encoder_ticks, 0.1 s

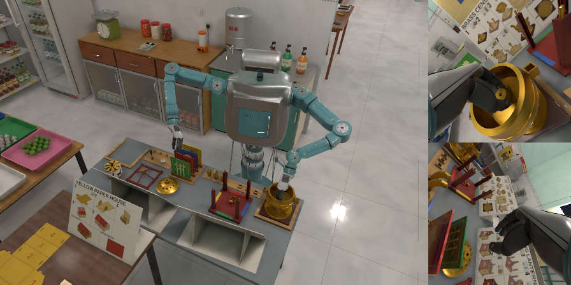R joints 42 102 -55 124 85 -16 -24, 432 -394 247, 38 -13 -92, 68 71 18, 28, tips 15 25 124, 20 68 125, 4 68 125. L joints 83 54 -103 112 36 -53 71, 504 225 127, 0 0 -100, -99 14 1, 26, tips 15 -26 124, 21 -67 126, 4 -68 125. Torso joints 316. Base. Camera 1635 197 1404, -73 -22 -64, -28 96 -1
2521,3214,1419,3461,3017,1862,1770,28,15,25,124,20,68,125,4,68,125,2996,2666,873,3321,2458,1442,2860,26,15,-26,124,21,-67,126,4,-68,125,316,0,0,2048

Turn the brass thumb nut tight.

2520,3214,1419,3460,3017,1863,1770,28,15,25,124,21,68,125,4,68,125,3068,2691,786,3272,2611,1652,2560,11,15,-28,124,21,-63,125,5,-65,125,316,0,0,2048
